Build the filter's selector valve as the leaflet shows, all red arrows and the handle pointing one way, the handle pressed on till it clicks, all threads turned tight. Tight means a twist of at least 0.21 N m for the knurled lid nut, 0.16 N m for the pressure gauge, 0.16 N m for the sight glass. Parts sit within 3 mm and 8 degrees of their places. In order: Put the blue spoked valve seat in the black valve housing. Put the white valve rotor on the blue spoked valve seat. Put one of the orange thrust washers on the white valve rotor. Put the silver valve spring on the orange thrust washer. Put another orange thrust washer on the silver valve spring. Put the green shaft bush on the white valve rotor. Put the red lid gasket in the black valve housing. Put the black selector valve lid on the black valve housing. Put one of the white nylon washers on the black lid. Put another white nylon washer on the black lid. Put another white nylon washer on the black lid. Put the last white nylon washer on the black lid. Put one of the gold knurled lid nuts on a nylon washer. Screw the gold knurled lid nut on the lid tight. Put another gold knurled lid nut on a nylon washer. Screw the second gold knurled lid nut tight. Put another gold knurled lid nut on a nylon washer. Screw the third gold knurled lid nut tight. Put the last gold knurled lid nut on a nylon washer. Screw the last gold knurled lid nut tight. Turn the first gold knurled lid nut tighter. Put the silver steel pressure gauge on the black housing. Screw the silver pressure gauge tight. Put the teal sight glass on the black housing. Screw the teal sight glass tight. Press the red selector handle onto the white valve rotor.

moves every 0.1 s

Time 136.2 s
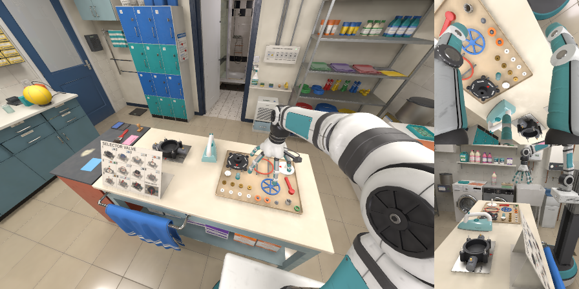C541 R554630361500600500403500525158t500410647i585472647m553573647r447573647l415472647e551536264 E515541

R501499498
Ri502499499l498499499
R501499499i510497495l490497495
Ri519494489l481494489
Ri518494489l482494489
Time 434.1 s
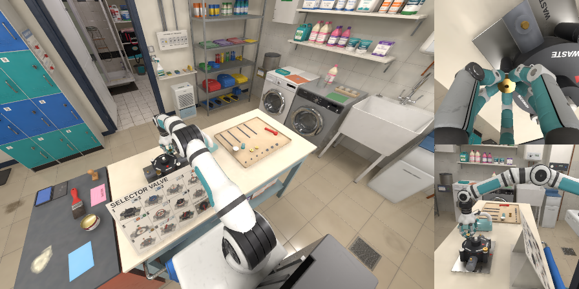C545 R417690427501600499416500446020t500482644i517495644m512514645r490516645l482494645e472594348 E467544

R502498499500553500500
R502498499500553500500
R503498500500553500500
R503498500500553500500
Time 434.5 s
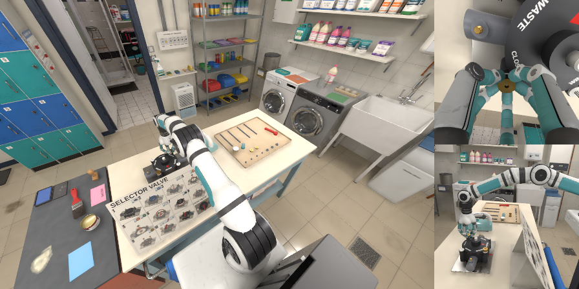C545 R417690426500600499402500522020t500483644i517495644m512514645r490516645l483494645e473593348 E467544

R503498500500552500500
R502497500500552500500
R502497499500553500500m480479481
R502498499500553500500
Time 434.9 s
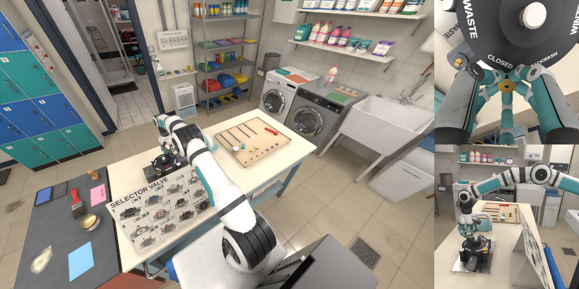C545 R416690426499600499446500584020t500482644i517495645m512514645r490515645l483494645e473593348 E467544

R503498499500553500500
R503497499500553500500
R503497500500553500500i474507482m479480480r515475480
R502497500500552500500
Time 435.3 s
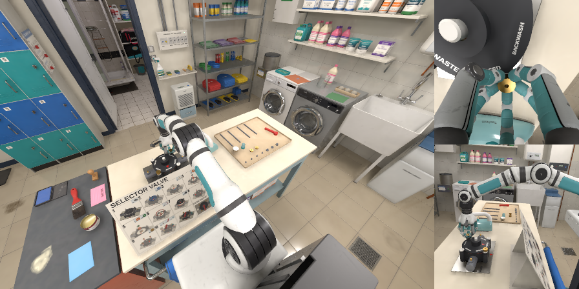C545 R416690426499600500512500599020t500482644i517495645m512514645r490515645l483494645e473592348 E467544

R502497499500552500500
R502497499500553500500
R502497499500553500500l527512480
R502497499500553500500
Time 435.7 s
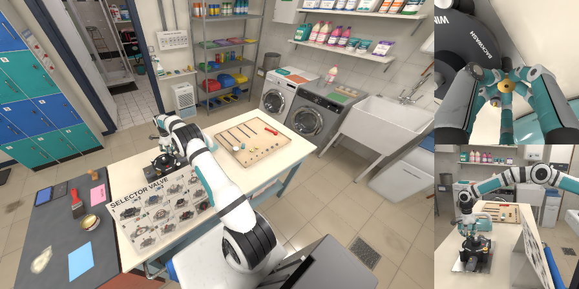C545 R416690426499600500578500562020t500482644i517495645m512514645r490515645l483494645e473592348 E467544

R502497499500553500500
R502497500500552500500
R502497500501552500500
R502497499501553500500
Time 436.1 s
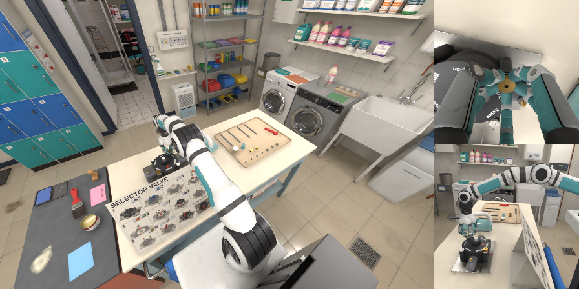C545 R416690427500600501598500479020t500482644i517495645m512514645r489515645l482494646e472592348 E467544

R502497499500553500500
R502497500500549500500
R502497500500531500500
hold
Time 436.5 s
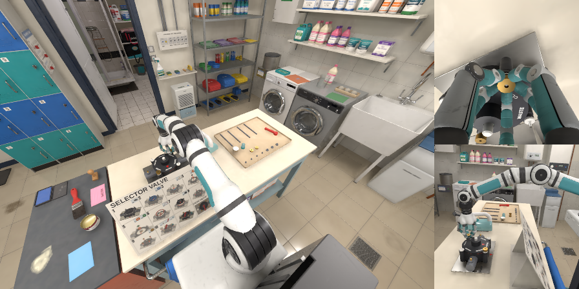C545 R416691427501600500571500430020t500482644i516495644m511514645r489515645l482494646e472593348 E467544

Rt500514492i477506485m481483484r514478483l525512482
R502497499t500510495i483504490m483488489r511482488l520510487
hold
Rm484488488
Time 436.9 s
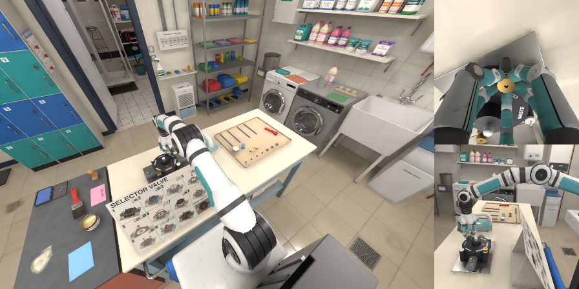C545 R416690427501600501571500430021t500482645i517495645m511515645r489515646l482494646e472593348 E467544

Rr511483488l520511487
hold
Rt500505497i492502496m492494495r506491495l510506494
Rt500499500i499500500m500500501r500499500l501500500
Ri501500500m500501500r500501500l499500500
Rm500501500
R502499500500499500500t500500499i500500499m500501499r500500499l500500499
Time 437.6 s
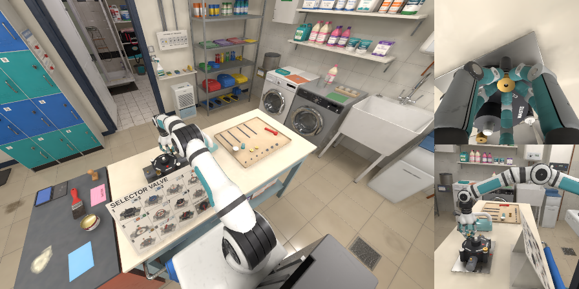C545 R416690427501600501572500430025t500480645i519494645m512516646r488517646l480493647e472593348 E467544

R502499500500498500500t500499499i501500499r499500499l500500499
R502499499500497500500t500496499i504498499m502504499r497503499l496499499
R501499499500495500500t500495500m502503500r497504499
R501499499500483500500t500497500i503499500r498503500
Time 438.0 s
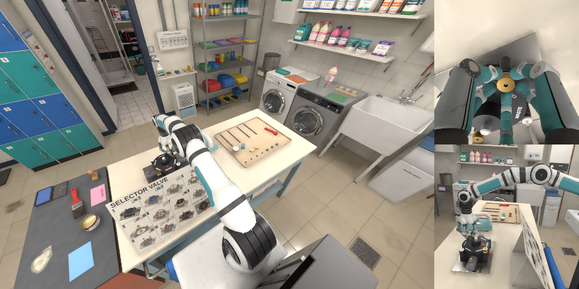C545 R416690427501600501577500436032t500476644i521493644m514519645r485519645l477492646e472593348 E467544

R501499499500465501500t500498501i503499501m502502501r498503501l497499500
R501498499500453501500t500499502i503499502m502502501l498500501
R502499499500449500500t500498502i503499502m502503501
R502499499500448500500i503499501
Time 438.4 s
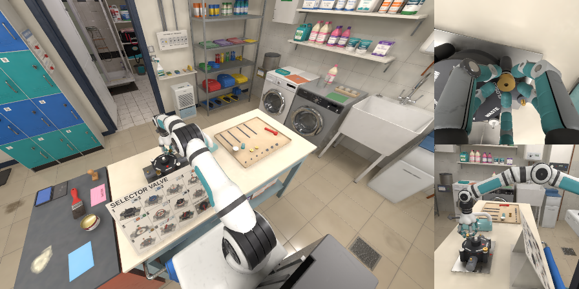C545 R416690427500600501600500499036t500474646i524492646m516521646r484521646l474492647e472592348 E467544

R501499499500448500500
R501499500500449500500t500499500
R502499499500449500500
R502499499500448500500
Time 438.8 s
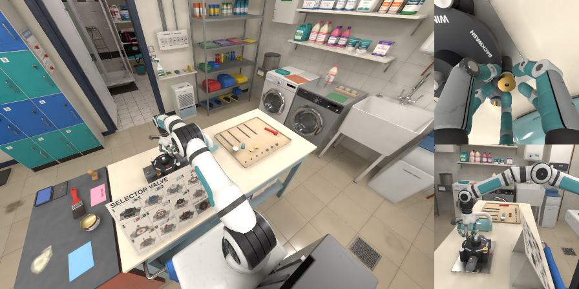C545 R416690426500600501573500569038t500473646i526491646m516522646r484521646l474492647e472592348 E467544

R502499499500448501500
R502499500500448500500
R502499500500449500500
R501499499500449500500
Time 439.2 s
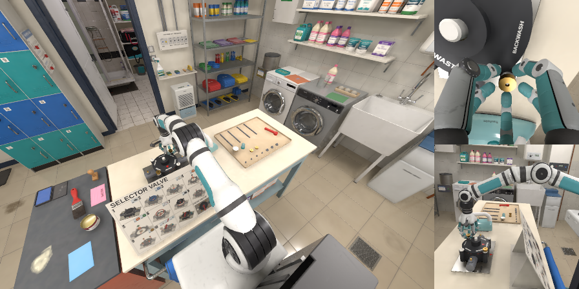C545 R416690426499600500504500600038t500473646i526491646m516522646r484521646l474492647e473592348 E467544

R501499499500448500500
R502498500500448500500
R502499500500448500500
R502499500500448500500
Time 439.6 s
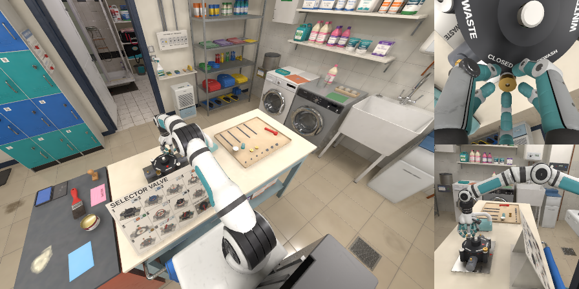C545 R416690427499600499433500574038t500473646i526491646m516522646r484521646l474492647e473592348 E467544

R502499499500449500500
R502499500500449500500
R502499500500448499500
R501499500500448499500
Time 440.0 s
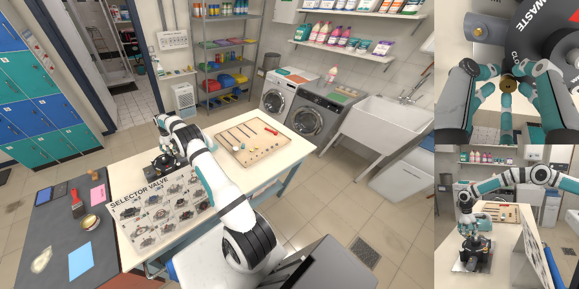C545 R417690427501600499400501507038t500473646i526491646m516522646r484521646l474492647e472593348 E467544

R500498500500448500500
R501499499500449500500
R502499499500449500500
R501499499500460500500
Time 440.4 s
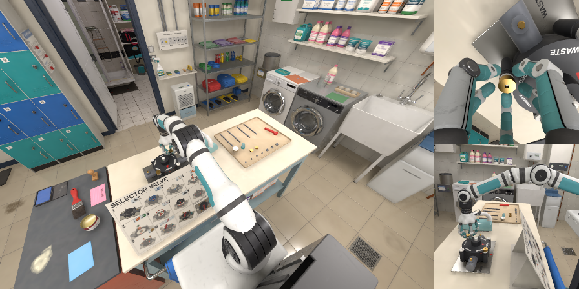C545 R417690427501600499422500437038t500473646i526491646m516522646r484521646l474492647e472594348 E467544

R501499500500480500500
hold
hold
hold
Rt500503500i498501500m498498500r502498500l504501500
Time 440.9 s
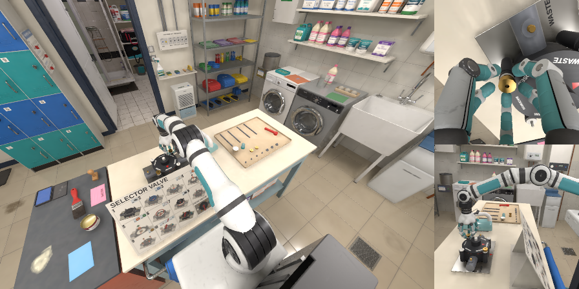C545 R417690427501600499429501430038t500473646i526491646m516522646r484521646l474492647e472594348 E467544

Rt500505500i496501500m498497500r503497500l505502500
hold
R502499499500501501500t500505500i496501500m498497500r502497500l505502499
R502499499500502501500t500505500i496502500m498497500r502497500l504501499
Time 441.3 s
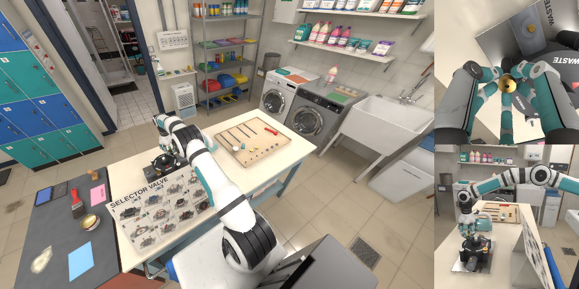C545 R417690427501600499428500430030t500478646i522492646m514519646r487519646l479494647e472594348 E467544

R501498499500503500500i496502500m498497500r502497500l503501500
R501498500500504500500t500500499i500501500m499500500r500499500l501500500
R501499500500509500500t500503498i495502497m496495497r504494497l507502497
R502499499500526500500t500508496i490503494m493491494r507490494l512504493
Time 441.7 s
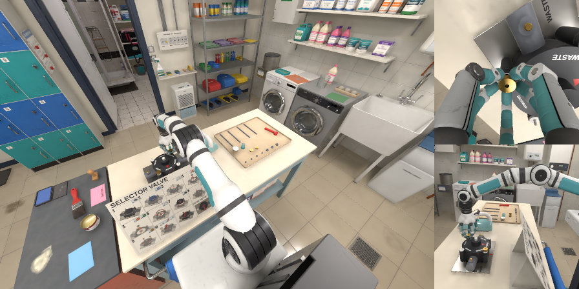C545 R417690427501600499423500436026t500481646i520494646m513517646r487518647l481494647e472594348 E467544

R502499499500544500500t500510495i487504492m491488492r509487491l515505491
R502498499500553500500t500511494i486504492m489486490r510485490l517506490
R502498499500554500500t500512493i484505491m487485489r511484489l518506489
R502497499500554500500t500514492i482505489m485483487r512482487l520507487
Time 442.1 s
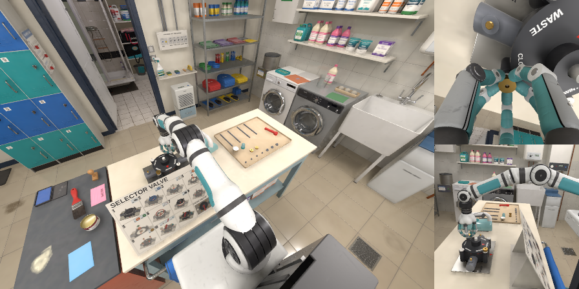C545 R417690426501600499400501503022t500483645i517495644m513515645r489516646l483494645e472594348 E467544

R502497499500554501500t500515491i480506488m484482486r513480485l522507486
R501497500500554501500
R501497500500554500500i481506488m484483486
R502497500500554500500t500512493i484505490m485486488r511483488l518507488
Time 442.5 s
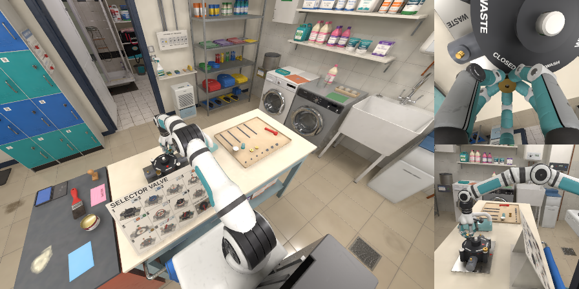C545 R416690426499600499432501574021t500483645i517495644m513515645r489516645l484494645e473593348 E467544

R502497500501553500500t500511494i486504492m486489490r509485490l515506490
R502497500501552500500m486488490l516506490
R502497500500550500500t500514492i482506489m483485487r511481487l520507487
R502497500500535500500t500515491i481507488m482484486r511480486l521506486
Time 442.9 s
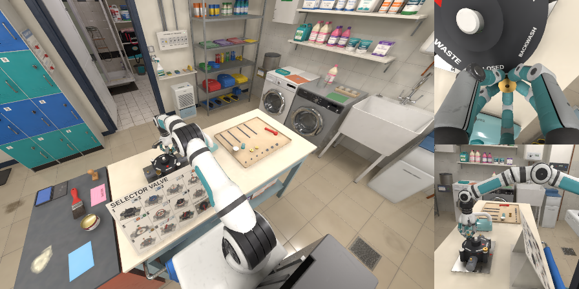C545 R417690426499600500493500600022t500482645i517494644m514515645r490517645l483495645e473592348 E467544

Ri481508488r510479486
R502497500500503500500i482509488
hold
Rm481485486r509479486l522504486
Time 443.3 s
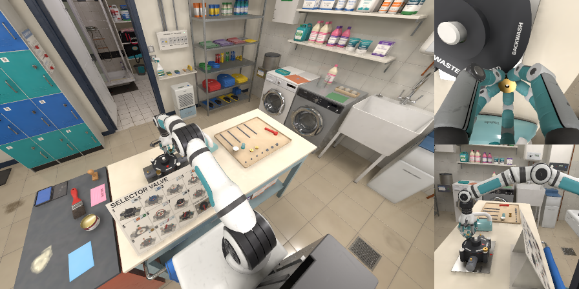C545 R416690426499600499515501599022t500482645i516493644m514515645r491517645l483496645e473592348 E467544

R502497500501501500500
R502497500501514500500i483510488m481486486r508478486l522503486
R502497500500531500500
R502497500500541501500
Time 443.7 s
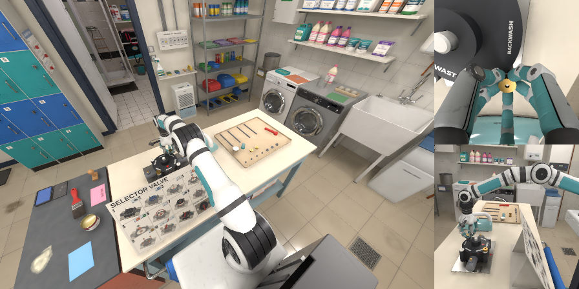C545 R416690426499600500536500593022t500482645i517494644m513515645r490517645l483495645e473592348 E467544

R502497500500543501500
R502497500500544500500
R502497500500543500500t500516490i483511488m481486486r508478486
R502497500501529500500
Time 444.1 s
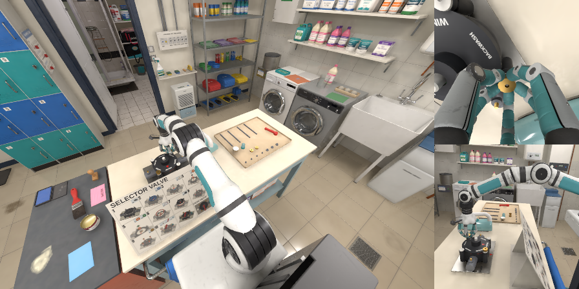C545 R416690426499600500580501560021t500482645i516492644m511515644r492517645l483497645e473592348 E467544

R502497500500512500500i484515488m484486487r504476486l523500486
R502497500500503500500i484516488r504475486l524499486
hold
R503497499500502500500t500517490i484517487m484485487r503474485l525498485
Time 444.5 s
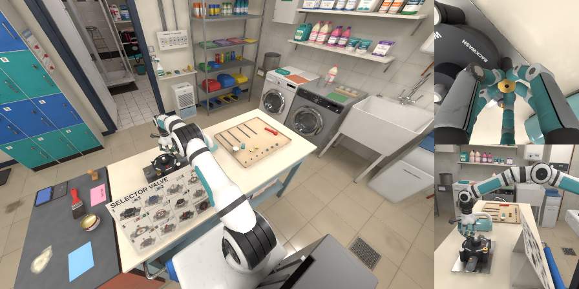C545 R416690426499600501589500545021t500483645i515491644m511515644r492518645l482497645e473592348 E467544

R502497500500518500500
R502497500500537500500i485519487r502473485l525498485
R502497499500533500500
Ri485519487m485486488r502473485l525497485
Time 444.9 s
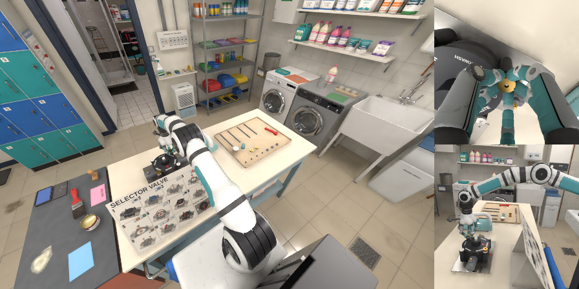C545 R416690426500600501599500511021t500482645i516492644m511515644r491517645l482496645e473592348 E467544

R502497499501504500500
Ri486519487r501473485
R502497499500501500500
hold
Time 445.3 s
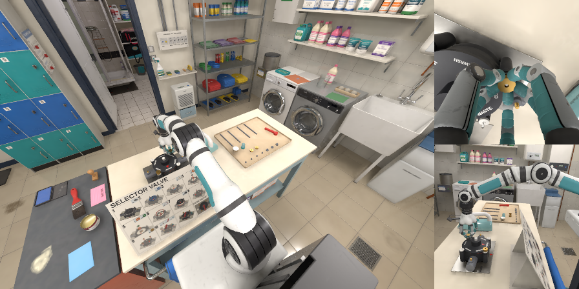C545 R416690426500600501600500508021t500482645i517494644m511515644r490517645l483495645e473592348 E467544

Rt500515491i487516489m488488491r505478487l522499488
Rt500506497i494505496m495495497r502491496l510500496
Rt500499500i500499500m500501500r501500500l500501500
Rr499500500l499500500
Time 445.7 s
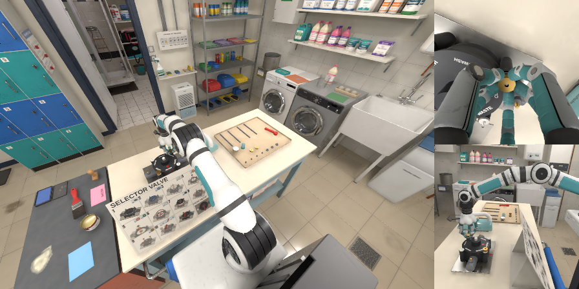C545 R416690426500600501600500508023t500480646i518492645m512516645r491518646l481495646e473592348 E467544

Ri501500500m500501500r498500500
Rt500500499r498500499l500499499
Rt500499499i502501499m501502499r498501499l499499499
Rt500495500i505500500m504505500r496504500l495497500
Rt500493501i507499501m504506501r495504501l493497501
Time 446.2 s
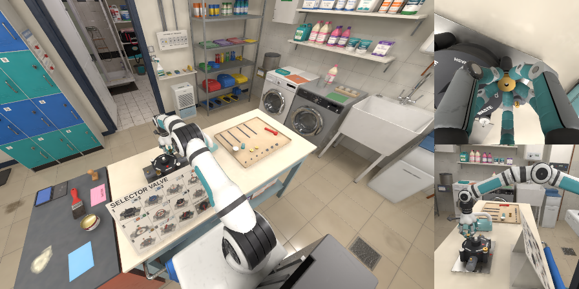C545 R416690427500600501600500507028t500478645i520492645m512518644r488519645l479494645e472592348 E467544

Rm504504502l495498501
hold
Rr499500501l499499500
hold
hold
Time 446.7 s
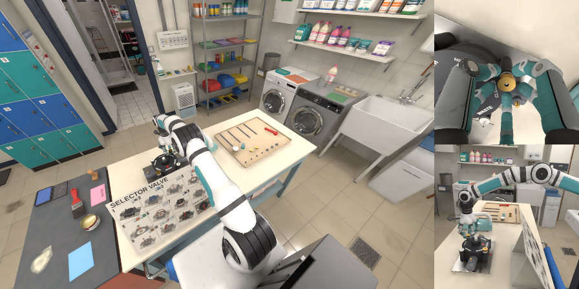C545 R416690427500600501600500507039t500472646i526491646m516522646r484522647l474492646e472592348 E467544

R502488500r500499500l501500500
R504477499t500501500l501500500
R515470498500497500500
R529471497500494500500i500501501
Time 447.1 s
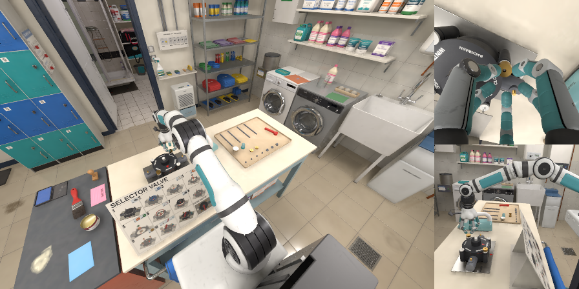C545 R420681426500600501599500510038t500473646i526491646m516522646r484522647l475492646e475586346 E467544

R540476497500489500500
R545484496500484500500l499500500
R542491495499481500500
R537494496499480500500
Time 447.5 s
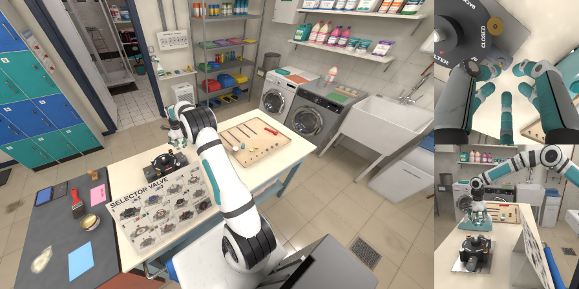C545 R437675425499600501594501534038t500473646i526492647m516522646r484522647l474492646e483572343 E467544

R534496497500481499500
R533497497500481499500
R533498496500481500500
R534499496500481500500
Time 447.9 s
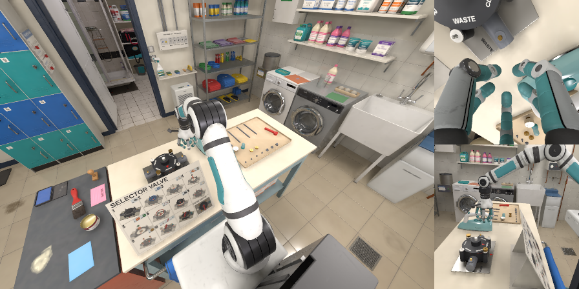C545 R451674424499600501581500559038t500473646i526492647m516522646r484522647l474491646e491566341 E467544

R534499496500481500500
R534499497500481500500
R533499498500481499500
R533499499500481499500
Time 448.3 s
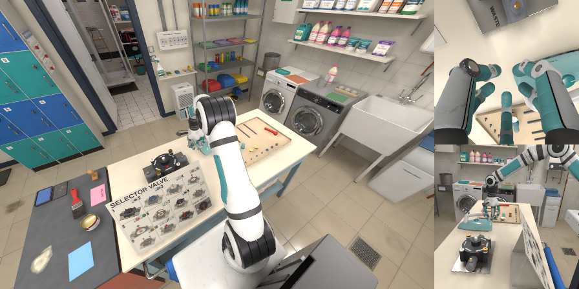C545 R465674423499600501561500580038t500473646i526492647m516522646r484522647l474491646e497561340 E467544

R533500499500481500500
R534500499500481500500
R534500500500481500500
R533500501500481500500
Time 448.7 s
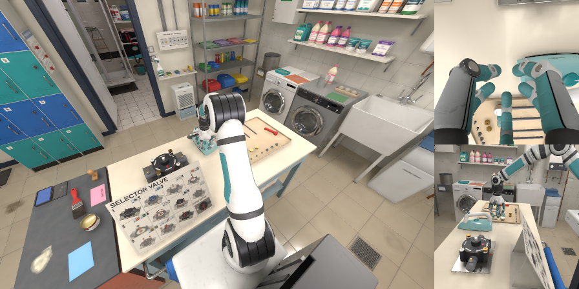C545 R479675423498600501536500593038t500473646i526492647m516522646r484522647l474491646e503558339 E467544

R533501502500481499500
R533501503500481499500
R533501503500480500500
R533501503500480500500
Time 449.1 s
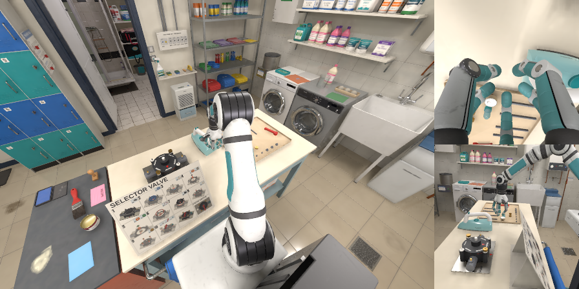C545 R491676425498600500511500599038t500473646i526492647m516522646r484522647l474491646e509558340 E467544

R533501504500481499500
R532501505500481499500
R532501506500481500500
R532502506500481500500
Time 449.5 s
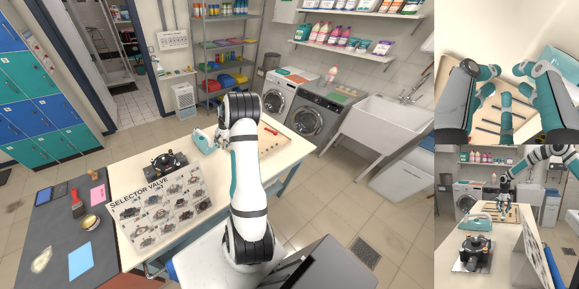C545 R507677428499600500478500598038t500473646i526492647m516522646r484522647l474491646e514559342 E467544

R532502507500481500500
R531502508500481500500
R531502508500481499500
R531502509500481499500
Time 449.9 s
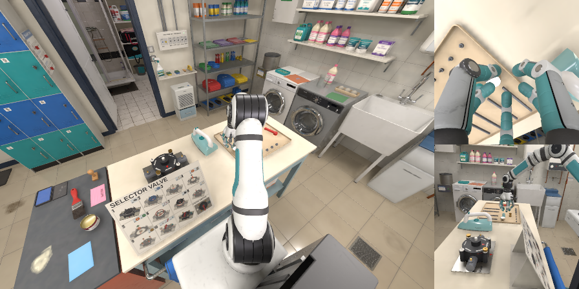C545 R520678432499600499452501587038t500473646i526492647m516522646r484522647l474491646e520561345 E467544

R531503510500481500500
R531503511501481500500
R530504510501481500500
R530504510500481500500
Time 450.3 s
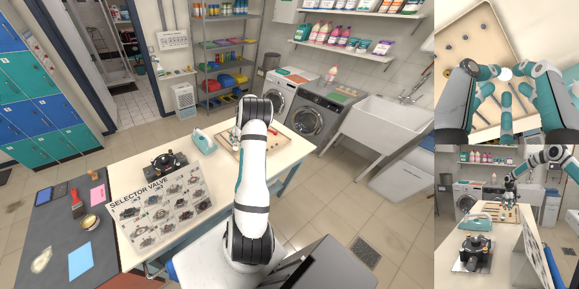C545 R533680437499600499429500570038t500473646i526492647m516522646r484522647l474491646e526566348 E467544

R530505510500481499500
R530506510501481499500
R529507510501481500500
R529509510500481500500
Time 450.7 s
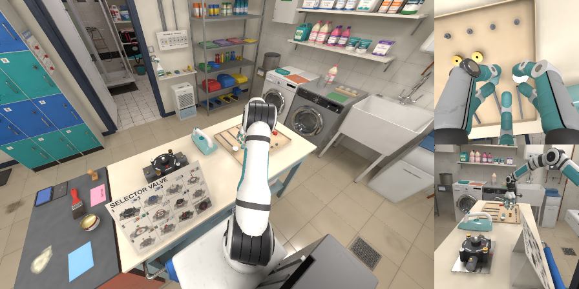C545 R546683442499600499412500547038t500473646i526492647m516522646r484522647l474491646e531572352 E467544

R531513511500481500500
R532519512500481500500
R531528510501485499500
R525535508501489499500
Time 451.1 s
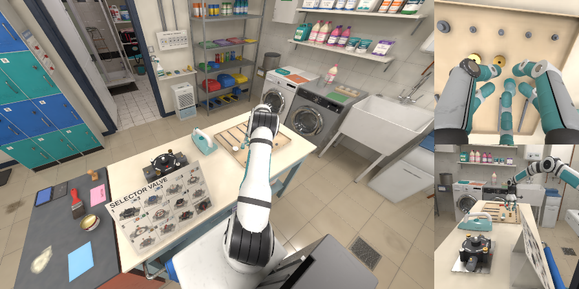C545 R559693447500600498403500524038t500473646i526492647m516522646r484522647l474491646e538584358 E467544

R514532505501494500500
R505524501
R501512499
hold
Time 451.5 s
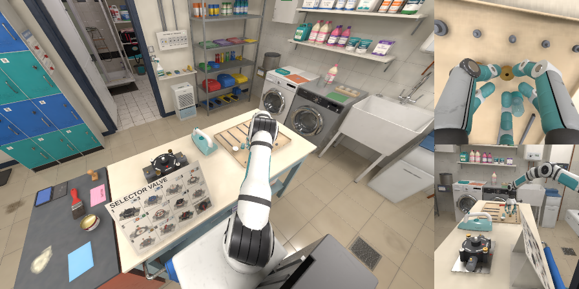C545 R562703448499600499402500520038t500473646i526492647m516522646r484522647l474491646e540592361 E467544

hold
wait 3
R498499498
hold
hold
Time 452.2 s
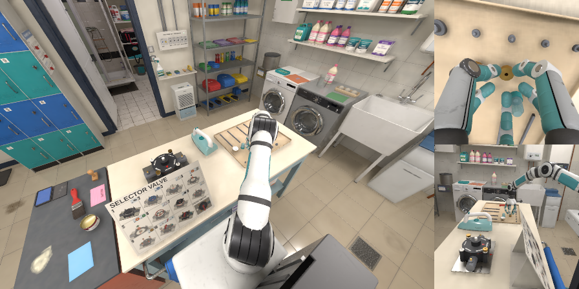C545 R561703448500600499402500520038t500473646i526492647m516522646r484522647l474491646e540592361 E467544

hold
R499506498
R499513498
R499516499
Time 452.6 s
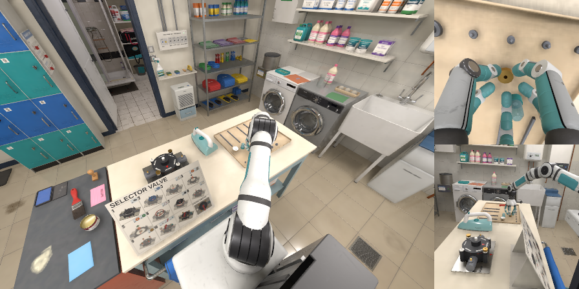C545 R561706448500600499402500521038t500473646i526492647m516522646r484522647l474491646e540594361 E467544

R500514500
R500509499
hold
hold
hold
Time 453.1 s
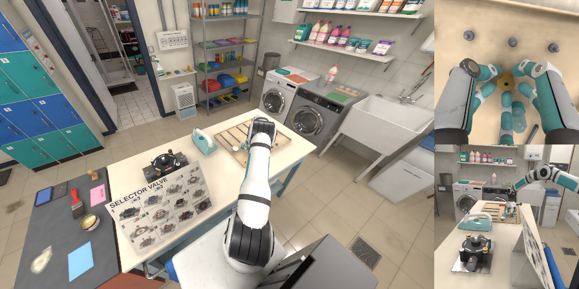C545 R561710448500600499402500521038t500473646i526492647m516522646r484522647l474491646e540597362 E467544

Rt500503500i496501500m498498500r502497500l503501500
Rt500505500i495501500m497497500r503496500l504501500
Ri494501500m497497500r503496500
Rt500505500i494502500m497496500r503496500l504502500
Rt500504500m497496500r503496500l504502500
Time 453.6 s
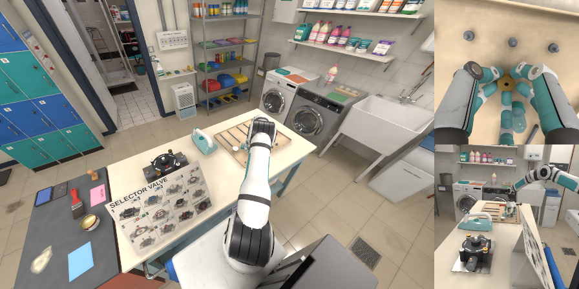C545 R561710448500600499402500521029t500478647i520493647m514519646r487518647l478493646e540597362 E467544

Rm497496500l504502500
Rt500504498i493502496m497495497r504494496l506502497
Rt500510494i485505491m492489492r509487491l513504492
Rt500511493i483505490m491488491r510486490l514504491
